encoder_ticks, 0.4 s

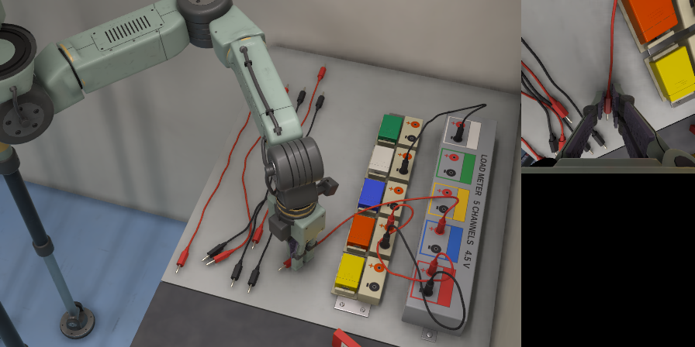R joints -32 97 91 106 -94 -87 66, 694 -167 19, 5 3 -100, 64 -77 1, 13. Torso joints 619. Base. Camera 621 -873 1084, 1 64 -77, 100 -2 -1
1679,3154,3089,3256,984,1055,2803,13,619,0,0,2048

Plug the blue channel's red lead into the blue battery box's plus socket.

1669,3171,3076,3277,996,1049,2807,10,619,0,0,2048
